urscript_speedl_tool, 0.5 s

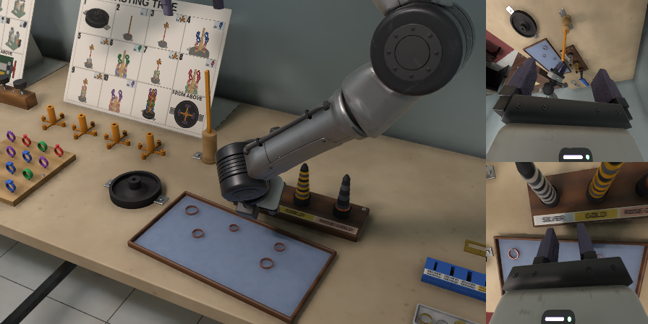R 38 614 754, 23 79 57, 93 0 -36, 33. L -98 350 1042, 10 96 -25, 92 0 38, 94. Base. Camera 670, 0 57 82, 100 0 0

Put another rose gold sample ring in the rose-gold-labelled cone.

speedl(in_tool([-0.023, -0.220, -0.008, -0.01, -0.04, -0.01]), a=5) # right
rq_move(165) # right
speedl(in_tool([0.000, 0.000, 0.000, 0.00, 0.00, 0.00]), a=5) # left
rq_move(0) # left
set_base([0.000, 0.000, 0.000])
